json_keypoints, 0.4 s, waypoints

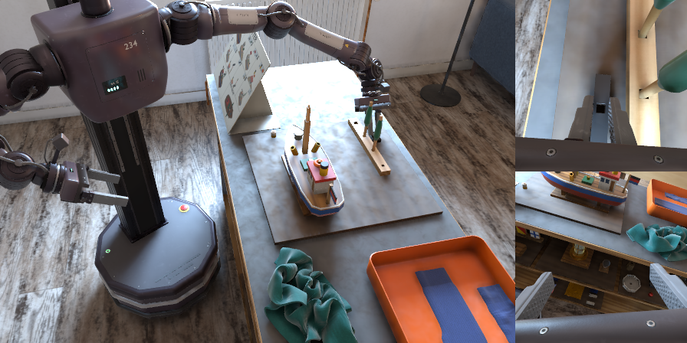R 407 -176 243, 34 79 -52, 94 -21 28, 110. L 494 683 30, 51 -26 -82, -46 -89 0, 17. Base. Camera 1136 -343 945, -56 45 -69, 63 78 -1
{"right": {"points": [366.3, -270.9, 305.0, 345.8, -162.5, 224.6, 467.4, -190.4, 261.2]}, "left": {"points": [432.7, 714.4, 128.3, 485.0, 666.3, 29.9, 502.0, 698.8, 29.9]}, "base": [0.0, 0.0, 0.000]}

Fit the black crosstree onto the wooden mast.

{"right": {"points": [366.1, -271.4, 407.4, 345.7, -162.9, 327.1, 467.2, -190.8, 363.7]}, "left": {"points": [432.3, 714.1, 254.5, 488.7, 673.7, 156.1, 498.0, 691.4, 156.2]}}
